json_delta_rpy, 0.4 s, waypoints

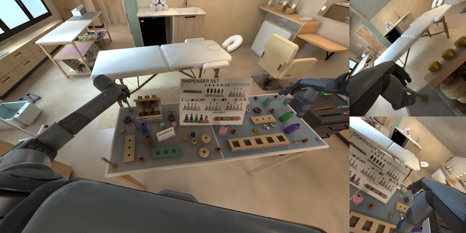R 520 -385 1192, 0 0 -100, 100 9 0, 96, tips 17 -13 122, 29 106 123, 6 107 125, -18 107 121. L 617 419 988, 0 1 -100, -98 -20 0, 32, tips 17 -22 123, 26 -71 125, 6 -71 125, -15 -72 121. Base. Camera 124 13 1523, 60 10 -79, 17 -99 0

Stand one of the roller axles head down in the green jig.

{"right": {"position": {"x": 0.6, "y": -0.7, "z": 0.8}, "rotation": {"roll": -0.2, "pitch": -0.2, "yaw": 0.5}, "thumb": {"thumb_x": -0.1, "thumb_y": 0.1, "thumb_z": 0.0}, "index": {"index_x": 0.0, "index_y": -0.1, "index_z": 0.0}, "middle": {"middle_x": 0.0, "middle_y": -0.1, "middle_z": 0.0}, "ring": {"ring_x": 0.0, "ring_y": -0.1, "ring_z": 0.0}}, "left": {"position": {"x": -0.4, "y": 0.1, "z": 0.5}, "rotation": {"roll": 0.0, "pitch": -0.1, "yaw": 0.0}, "grip": 0.23, "thumb": {"thumb_x": 0.0, "thumb_y": -4.0, "thumb_z": 0.0}, "index": {"index_x": -0.1, "index_y": 5.9, "index_z": 0.0}, "middle": {"middle_x": 0.0, "middle_y": 6.5, "middle_z": 0.0}, "ring": {"ring_x": 0.1, "ring_y": 6.5, "ring_z": 0.0}}}
